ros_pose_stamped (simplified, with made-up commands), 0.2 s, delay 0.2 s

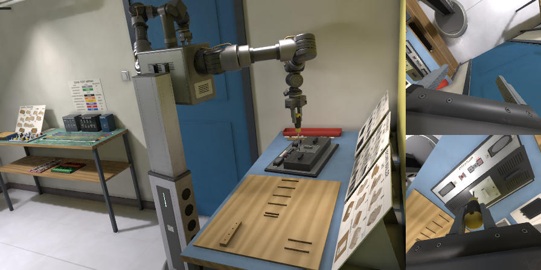R 427 -442 230, -1 -1 -100, 97 -26 -1, 31. L 429 291 627, 0 0 -100, 44 90 0, 110. Base. Camera -1083 -1264 738, 67 68 -30, 67 -73 -15
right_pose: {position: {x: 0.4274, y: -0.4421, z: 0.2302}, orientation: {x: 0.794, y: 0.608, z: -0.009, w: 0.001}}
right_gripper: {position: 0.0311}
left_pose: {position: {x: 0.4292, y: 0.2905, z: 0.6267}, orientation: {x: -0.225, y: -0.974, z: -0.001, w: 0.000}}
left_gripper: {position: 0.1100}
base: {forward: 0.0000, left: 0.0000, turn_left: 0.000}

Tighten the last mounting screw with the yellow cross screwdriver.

right_pose: {position: {x: 0.4282, y: -0.4435, z: 0.2260}, orientation: {x: 0.981, y: 0.193, z: -0.010, w: -0.007}}
right_gripper: {position: 0.0178}
left_pose: {position: {x: 0.4300, y: 0.2898, z: 0.6266}, orientation: {x: -0.225, y: -0.974, z: -0.001, w: 0.000}}
